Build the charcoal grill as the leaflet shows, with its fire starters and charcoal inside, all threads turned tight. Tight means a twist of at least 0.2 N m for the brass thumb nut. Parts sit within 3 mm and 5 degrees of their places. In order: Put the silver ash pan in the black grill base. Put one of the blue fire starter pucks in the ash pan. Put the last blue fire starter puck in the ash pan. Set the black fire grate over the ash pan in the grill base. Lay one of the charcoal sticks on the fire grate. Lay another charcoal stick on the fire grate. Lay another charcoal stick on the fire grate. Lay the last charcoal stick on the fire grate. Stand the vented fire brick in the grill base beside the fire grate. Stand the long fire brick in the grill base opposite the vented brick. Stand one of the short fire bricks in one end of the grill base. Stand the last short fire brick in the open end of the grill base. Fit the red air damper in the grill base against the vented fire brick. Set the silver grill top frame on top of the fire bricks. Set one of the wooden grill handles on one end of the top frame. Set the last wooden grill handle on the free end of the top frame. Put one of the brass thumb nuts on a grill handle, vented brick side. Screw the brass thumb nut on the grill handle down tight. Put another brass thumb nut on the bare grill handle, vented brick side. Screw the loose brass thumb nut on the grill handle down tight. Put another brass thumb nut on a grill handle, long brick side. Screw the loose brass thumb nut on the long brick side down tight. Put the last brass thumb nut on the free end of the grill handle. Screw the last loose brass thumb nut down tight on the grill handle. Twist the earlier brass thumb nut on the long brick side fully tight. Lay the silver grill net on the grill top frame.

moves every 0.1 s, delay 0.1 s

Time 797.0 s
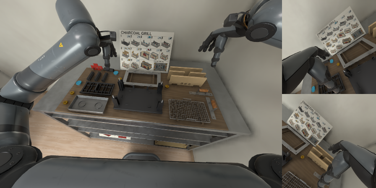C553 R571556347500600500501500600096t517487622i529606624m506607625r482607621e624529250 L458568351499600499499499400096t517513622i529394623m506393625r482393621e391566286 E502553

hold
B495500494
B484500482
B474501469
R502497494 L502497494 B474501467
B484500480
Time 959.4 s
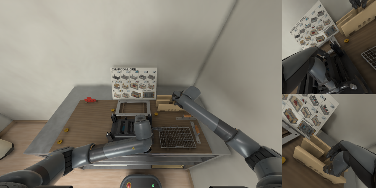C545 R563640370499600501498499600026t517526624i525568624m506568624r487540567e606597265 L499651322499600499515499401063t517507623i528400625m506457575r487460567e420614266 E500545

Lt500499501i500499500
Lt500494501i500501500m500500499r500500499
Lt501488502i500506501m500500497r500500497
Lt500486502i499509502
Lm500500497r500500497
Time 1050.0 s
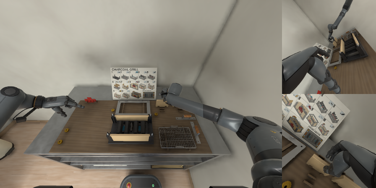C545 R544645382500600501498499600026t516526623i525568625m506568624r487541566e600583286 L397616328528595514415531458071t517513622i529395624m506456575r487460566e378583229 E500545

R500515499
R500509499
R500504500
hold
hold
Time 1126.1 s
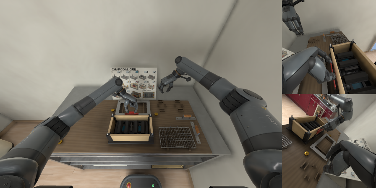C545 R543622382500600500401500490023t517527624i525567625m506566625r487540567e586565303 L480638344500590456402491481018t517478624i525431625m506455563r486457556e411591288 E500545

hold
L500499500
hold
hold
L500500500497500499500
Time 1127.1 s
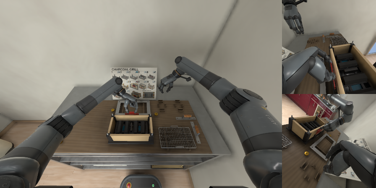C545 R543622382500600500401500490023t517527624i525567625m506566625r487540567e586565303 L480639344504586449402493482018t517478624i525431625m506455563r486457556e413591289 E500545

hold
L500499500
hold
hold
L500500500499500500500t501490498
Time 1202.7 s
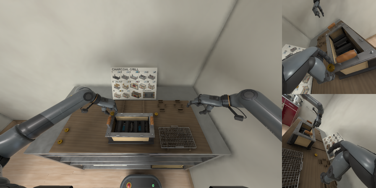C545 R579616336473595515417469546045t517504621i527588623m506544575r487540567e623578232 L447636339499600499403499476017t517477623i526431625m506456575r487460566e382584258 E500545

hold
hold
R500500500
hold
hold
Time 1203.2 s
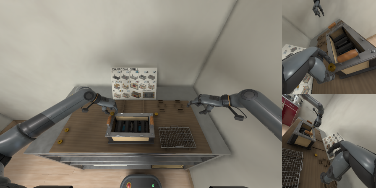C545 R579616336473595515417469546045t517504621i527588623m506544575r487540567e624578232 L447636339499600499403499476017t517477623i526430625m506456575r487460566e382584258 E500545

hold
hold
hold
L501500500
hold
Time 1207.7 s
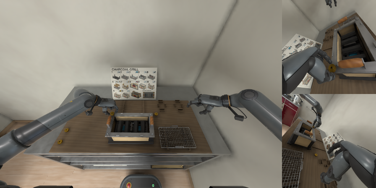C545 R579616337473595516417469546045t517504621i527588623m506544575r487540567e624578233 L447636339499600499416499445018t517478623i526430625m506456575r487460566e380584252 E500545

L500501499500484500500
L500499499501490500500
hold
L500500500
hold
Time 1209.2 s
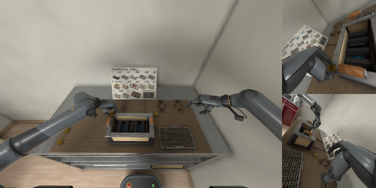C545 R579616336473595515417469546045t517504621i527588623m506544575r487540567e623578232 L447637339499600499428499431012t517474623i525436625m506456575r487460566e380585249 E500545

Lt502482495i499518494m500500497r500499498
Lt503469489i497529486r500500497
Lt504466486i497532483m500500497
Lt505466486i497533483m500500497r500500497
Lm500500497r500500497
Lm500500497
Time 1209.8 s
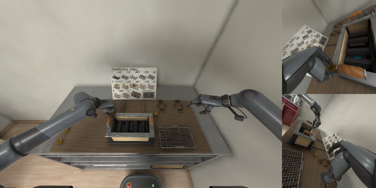C545 R579616336473595515417469546045t517504621i527588623m506544575r487540567e623578232 L447637339499600499428499431008t515471623i525437625m506456570r487460562e380585249 E500545

Lm500500497r500500497
hold
L499499501500504500500m500500497r500499497
L499499501500510500500
L499499501500515501500t508467486m500500497
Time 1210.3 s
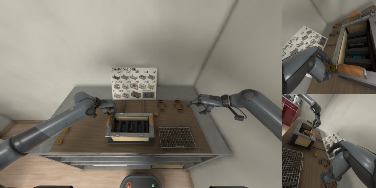C545 R579616336473595515417469546045t517504621i527588623m506544575r487540567e623578232 L447637339499600499424499435008t514471623i525437625m506456566r487459558e380584250 E500545

L499499501500517501500m500499498r500499499
L499499501500517500500
L499500500500516500500
L500500500500516500500
L499499500500517500500
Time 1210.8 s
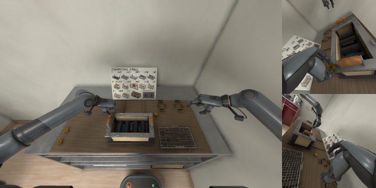C545 R579616336473595515417469546045t517504621i527588623m506544575r487540567e623578232 L447637339499600499408499460009t517471623i525437625m506455564r487458557e381582255 E500545

L499500500500517500500
L499500500500517501500
L499500499500517501500
L499500499500516501500
L499500499500514500500
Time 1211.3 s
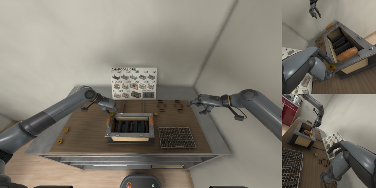C545 R579616336473595515417469546045t517504621i527588623m506544575r487540567e623578232 L447637339498600500401498488009t518471623i525436625m506455564r487458557e383583261 E500545

L498500499499510500500
L498500499499507501500
L498500499500506501500
L499500499500500500500t502467486m500500499r500499499
hold
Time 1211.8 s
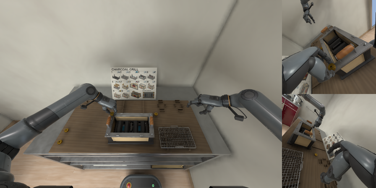C545 R579616336473595515417469546045t517504621i527588623m506544575r487540567e623578232 L447637339499600500400499498009t519471623i525436625m506455564r487458557e384583263 E500545

hold
hold
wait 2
L499500500500503500500
L499500500500507500500
L499500499500509500500
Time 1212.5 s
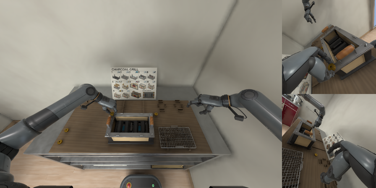C545 R579616336473595515417469546045t517504621i527588623m506544575r487540567e623578232 L447637339499600500400499499009t518471623i525436625m506455563r486457556e384583264 E500545

L499500499500510501500
L499500499500510501500
L499500499500510500500
L499500499500507500500
hold
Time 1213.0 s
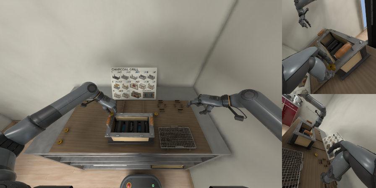C545 R579616336473595515417469546045t517504621i527588623m506544575r487540567e623578232 L448637339499600500401499514009t518471623i525436625m506455563r486457556e386584267 E500545

L499500499500502501500
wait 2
Rt500499501i500501501
Rt500495502i501506502
Rt500491502i501509502 Lt501467486
Rt500487500i501513500
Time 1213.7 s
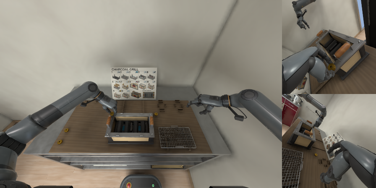C545 R579616336473595515417469546054t517499623i528595625m506544575r487540567e623578232 L448637339499600501401499516009t518471623i525436625m506455563r486457556e386584267 E500545

Rt500488499i501510499
Ri501506499
hold
hold
R499498500i500499500 Lt501469488i497532484
R495488502499500498500t500505502i500494501 Lt501484495i499516494
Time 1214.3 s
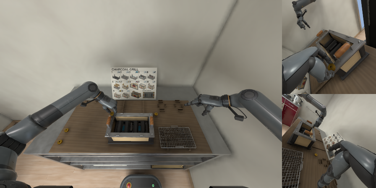C545 R579616336473595515417469546070t517487622i529604624m506544575r487540567e623578232 L448637339499600501401499516009t517471623i525436625m506455563r486457556e386584267 E500545

R489480505498499496500t500511502i499489501 Lt500501500i500500501
R477493511497499495500i499491500 Li500499500
R466514516497499495500t500511501i500493499 L499500500t500501500i500499500
R462527519498500495500i499493499 Lt500502500i500499499
R463531519498500495500t500504499i499491500 Lt500503500i500498500
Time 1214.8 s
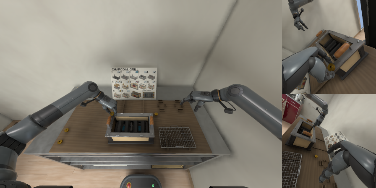C545 R567617342481598510414479546048t517502625i527589625m506544575r487540567e624575244 L448637339498600500401498516013t517473623i525433626m506455563r486457556e387583268 E500545

R463532518498500495500t500504498i499490499 Lt500506500i501495499m500501505r500502504
R463532517498500496500t500507499i499490500 Li501494499m500502507r500501505
R463532517498499496500t500510500i500496500 Li500497499m500502508r500500506
R463533518498499495500t500511500i500495500 Lm500500506r500501506
R463533518498500495500t500505500i500499500 Lm500499505
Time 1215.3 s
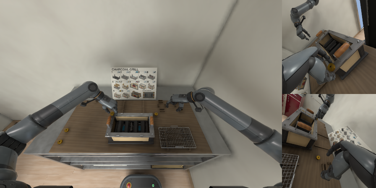C545 R546636352491599505412490546030t517514624i526576625m506544575r487540567e615586261 L448637339498600500401498517020t517479623i526428624m506457572r487459564e386583268 E500545

R462533518498500496500t500501500i500494499r500500499 Lr500501504
R463532517498499496500i500498500r500499500 Li500501501
R465532516499499495500t500503500r500499500 L499497500
R474529511499500496500t500505500r500500501 L497485499500496498500
R485525506499500497500t500505499i500495499r500501500 L492472498500492495500
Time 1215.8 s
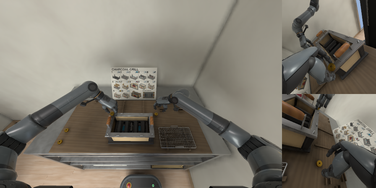C545 R530651359498600501411498546026t517516624i526574625m506544575r487540567e601595274 L447634339499600500401499514020t517479623i526428625m506456575r487459567e386582267 E500545

R494515502t500511498i499489497m500500497r500500497 L480466495500489494500
Rt499501500i500501500m500500501r500500499 L467466492501488493500
Rm500500501r500500501 L457472491501487493500
Rt500496501 L451478490500488493500
Rr500500501 L449482491500488493500
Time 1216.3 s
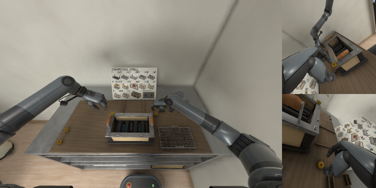C545 R529655360500600501411499545022t516520624i526573625m506544575r487540567e598597276 L430618335511599503401511493020t517479623i526429625m506456575r487459567e376573251 E500545

L450482491500488493500e488478467
L451482491501488493500
L451483490501488494500
L452491490500487493500
L457500491500487493500
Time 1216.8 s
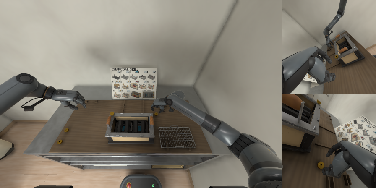C545 R529655360499600501411499546023t517519624i526574625m506544575r487540567e598597276 L404609330522597509407524471020t517479623i526429625m506456575r487459567e372565234 E500545

L472513495500489494500
L487521498500492496500
L496516500500495498500e501504496
Le500499498
hold
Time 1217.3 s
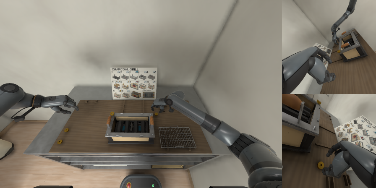C545 R529655360500600501411499546023t517519624i526574625m506544575r487540567e598597276 L396616328528595513414531459020t517479623i526429625m506456575r487459567e373569229 E500545

L501500499
hold
hold
hold
hold
R500508500
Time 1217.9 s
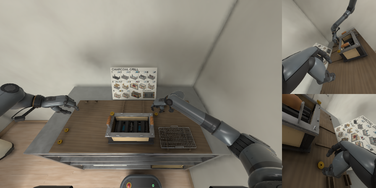C545 R529655360500600501411499546023t517519624i526574625m506544575r487540567e598597276 L396616328528595513414531459020t517479623i526429625m506456575r487459567e373569229 E500545

R500517500
R500521500500500501500
R500520501
R500515500
R501509500
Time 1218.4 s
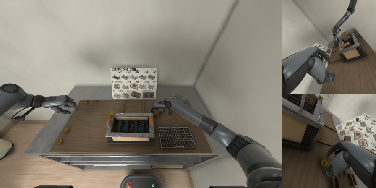C545 R529664360499600501411498545023t517519624i526574625m506544575r487540567e596600275 L396616328527595513414530459020t517479623i526429625m506456575r487459567e373569229 E500545

R501504499
hold
hold
Rt500504500i500498500
Rt500506500i500496500
Ri500496500
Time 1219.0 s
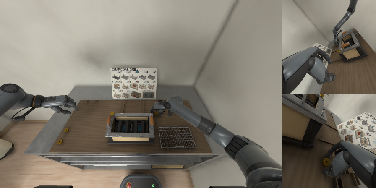C545 R529665360499600501411498545021t517521624i526573625m506544575r487540567e595600275 L396616328527595513414530459020t517479623i526429625m506456575r487459567e373569229 E500545

Rt500505500i500495500
Rt500504500i500496500
Rt500504500i500496500
Rt500504500i500495500
Rt500501500i500498500
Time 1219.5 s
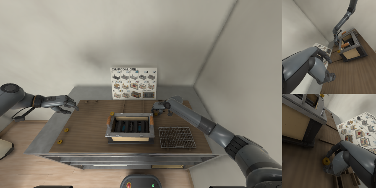C545 R529665360499600501411498545012t517527624i525567625m506544575r487540567e595600275 L396616328527595513414531459020t517479623i526429625m506456575r487459567e373569229 E500545

Rt501505498i500495498m500500498r500500498
Rm500500497r500500497
Rt501508498i500493498
Rm500500497r500500497
Rm500500497r500500497
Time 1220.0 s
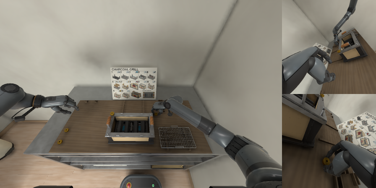C545 R529665360499600501411498545010t517528623i525566624m506544572r487540564e595600275 L396616328528595513414530459020t517479623i526429625m506456575r487459567e373569229 E500545

Ri499493499m500500497r500500497
Rm500500497r500500497
hold
Rm500500497r500501498
Rt501505499i499495498
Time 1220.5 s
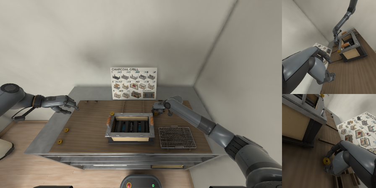C545 R529665360499600501411498545010t516528623i525566625m506544567r487540559e595600275 L396616328527595513414531459020t517479623i526429625m506456575r487459567e373569229 E500545

Rm500500499r500501500
hold
Rm500500501
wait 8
Rt501503500i500497500
Rt500501500i500499500
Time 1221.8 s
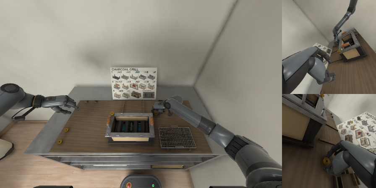C545 R529665360499600501411498545010t516528623i525566625m506544567r487541559e595600275 L396616328527595513414530459020t517479623i526429625m506456575r487459567e373569229 E500545

Rt500499500i500501500
Rt500498500i500502500
Rt500498500i500502500
Rt500497500i500503500
R500500500t501491500i501508500m500500503r500499503
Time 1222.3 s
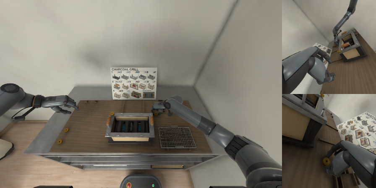C545 R529665360499600501411498545014t516525624i525568625m506544567r487541559e595600275 L396616328528595513414531459020t517479623i526429625m506456575r487459567e373569229 E500545

Rm500500505r500499505
Rm500500506r500499505
Rr500500504
Rm500500503
Rr500500502
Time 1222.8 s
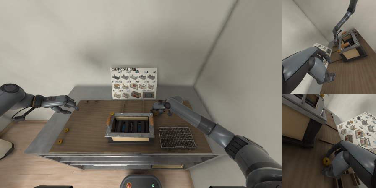C545 R529665360499600501411498545026t517517624i526576625m506544574r487540566e595600275 L396616328528595513414531459020t517479623i526429625m506456575r487459567e373569229 E500545

R500496500
R500489500
R500482500
R500479500
R500480500
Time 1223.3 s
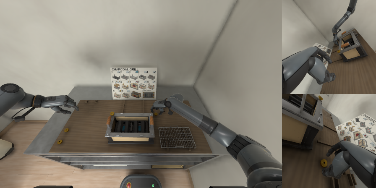C545 R529659360499600501411498545027t517517624i526576625m506544575r487540567e597598275 L396616328528595513414531459020t517479623i526429625m506456575r487459567e373569229 E500545

R500484500
R500490500
R500495500
hold
hold
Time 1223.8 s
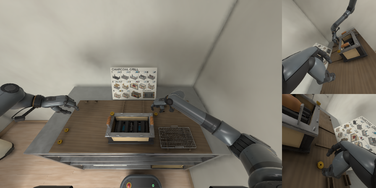C545 R529654360499600501411498545027t517517624i526576625m506544575r487540567e599597275 L396616328528595513414531459020t517479623i526429625m506456575r487459567e373569229 E500545

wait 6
R500503501t500503500i500497500
R499505501500499499500t500507499i499493499m500500498r500500498
Rt500502500i500498500m500500501r500500499
Rt500499500i500501500m500500501r500500501
Rr500500501
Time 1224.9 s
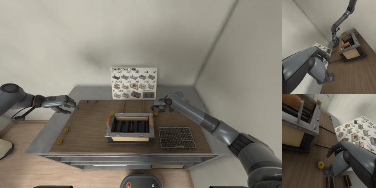C545 R528655361500600501411499545022t517519623i526573625m506544575r487540566e598597276 L396616328528595513414530459020t517479623i526429625m506456575r487459567e373569229 E500545

hold
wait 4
R500508500500501501500
R500517499
R500521499
R500519500
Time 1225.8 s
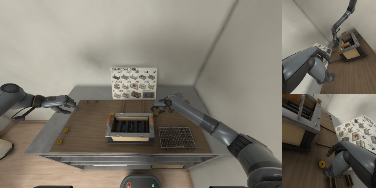C545 R528660360499600501411498545024t517518623i526574625m506544575r487540567e596599276 L396616328527595513414531459020t517479623i526429625m506456575r487459567e373569229 E500545

R500514500
R501509500
R500504499
hold
hold
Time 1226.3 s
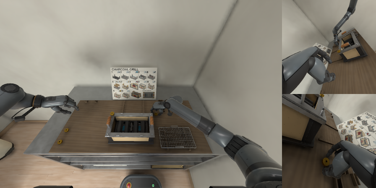C545 R528665360499600501411498545024t517518623i526574625m506544575r487540567e595600275 L396616328527595513414530459020t517479623i526429625m506456575r487459567e373569229 E500545

Rt500503500i500498500
Rt500505500i500495500
Rt500505500
Rt500504500i500495500
Rt500504500i500495500
Ri500495500
